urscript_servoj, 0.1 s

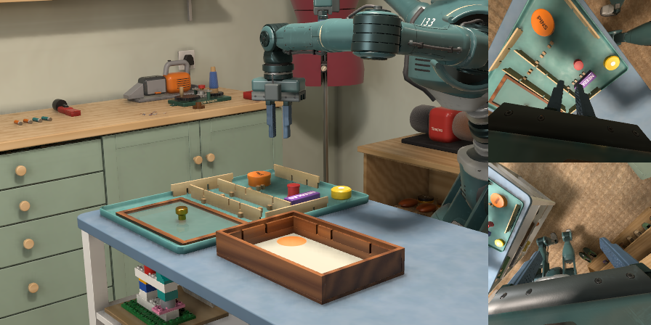R joints 138 53 -109 115 -56 97 -121, 356 -217 322, 0 0 -100, 0 -100 0, 110. L joints 104 45 -102 102 -81 86 -54, 464 203 159, 0 1 -100, -95 33 0, 23. Torso joints 399. Base. Camera 412 1850 495, 8 -97 -24, -100 -7 -3
servoj([2.4093, 0.9180, -1.8966, 2.0019, -0.9777, 1.6959, -2.1032]) # right
rq_move(0) # right
servoj([1.8105, 0.7896, -1.7821, 1.7734, -1.4176, 1.5052, -0.9424]) # left
rq_move(202) # left
set_torso([0.399])
set_base([0.000, 0.000, 0.0000])

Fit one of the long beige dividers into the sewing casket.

servoj([1.7577, 0.7735, -1.8033, 1.6740, -1.4497, 1.4557, -0.7107]) # left
set_base([0.000, 0.000, -0.0004])
